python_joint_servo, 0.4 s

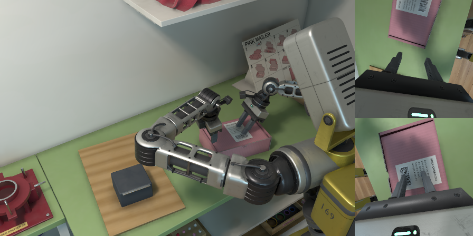R joints 72 29 -79 83 -88 66 -39, 508 -30 96, 4 50 -87, 100 -5 2, 38. L joints 96 49 -95 113 -95 72 -25, 455 147 173, 25 -19 -95, -97 -2 -25, 60. Torso joints 407. Base. Camera -439 636 1060, 72 -29 -63, -39 -92 -2
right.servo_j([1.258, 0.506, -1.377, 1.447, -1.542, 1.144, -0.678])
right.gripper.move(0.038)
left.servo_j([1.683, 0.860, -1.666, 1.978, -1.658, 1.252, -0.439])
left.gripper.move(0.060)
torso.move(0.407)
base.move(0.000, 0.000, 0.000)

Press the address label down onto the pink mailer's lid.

right.servo_j([1.234, 0.551, -1.392, 1.559, -1.582, 1.114, -0.608])
right.gripper.move(0.028)
left.servo_j([1.683, 0.858, -1.669, 1.981, -1.663, 1.255, -0.433])
